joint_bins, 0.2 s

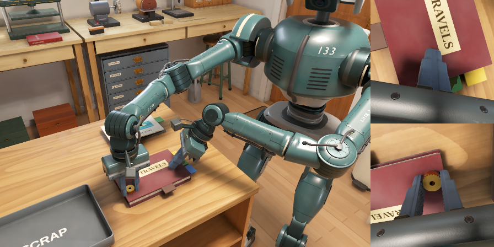R joints 75 16 -65 41 -115 93 128, 631 -205 39, 0 -1 -100, 96 -30 0, 23. L joints 66 -3 -81 82 -137 69 41, 482 -183 41, 41 -39 -82, -69 -72 0, 0. Torso joints 384. Base. Camera 955 269 617, -63 -54 -55, -66 75 1

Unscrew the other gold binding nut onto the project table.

130 130 121 130 134 125 41 31 128 128 128 128 128 128 128 0 128 128 128 128
